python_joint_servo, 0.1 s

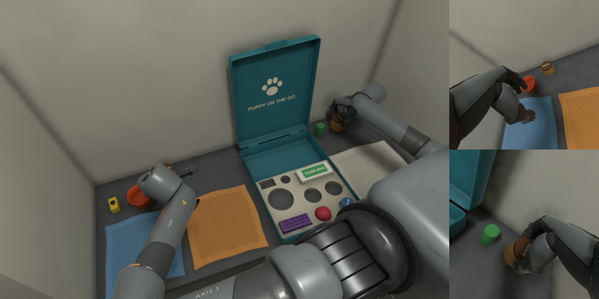R joints 10 24 -7 86 14 -58 19, 606 -356 68, -1 1 -100, 99 -14 -1, 49, tips 17 10 123, 26 75 124, 6 76 125, -13 41 58. L joints 6 90 -34 119 36 -48 72, 526 411 198, 0 2 -100, -96 -29 -1, 51, tips 17 -13 123, 27 -81 125, 6 -81 124, -13 -40 66. Torso joints 752. Base. Camera 6 382 930, 61 -23 -76, -44 -89 -9
right.servo_j([0.177, 0.420, -0.127, 1.502, 0.248, -1.013, 0.333])
right.gripper.move(0.049)
right.move_thumb(0.017, 0.010, 0.123)
right.move_index(0.026, 0.075, 0.124)
right.move_middle(0.006, 0.076, 0.125)
right.move_ring(-0.013, 0.041, 0.058)
left.servo_j([0.109, 1.564, -0.586, 2.071, 0.628, -0.838, 1.264])
left.gripper.move(0.051)
left.move_thumb(0.017, -0.013, 0.123)
left.move_index(0.027, -0.081, 0.125)
left.move_middle(0.006, -0.081, 0.124)
left.move_ring(-0.013, -0.040, 0.066)
torso.move(0.752)
base.move(0.000, 0.000, 0.000)

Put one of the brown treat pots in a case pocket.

right.servo_j([0.172, 0.439, -0.110, 1.601, 0.258, -1.107, 0.341])
right.gripper.move(0.034)
right.move_thumb(0.018, 0.025, 0.122)
right.move_index(0.025, 0.068, 0.123)
right.move_middle(0.006, 0.069, 0.123)
right.move_ring(-0.013, 0.042, 0.057)
left.servo_j([0.108, 1.564, -0.586, 2.072, 0.627, -0.837, 1.265])
left.gripper.move(0.052)
left.move_index(0.026, -0.081, 0.125)
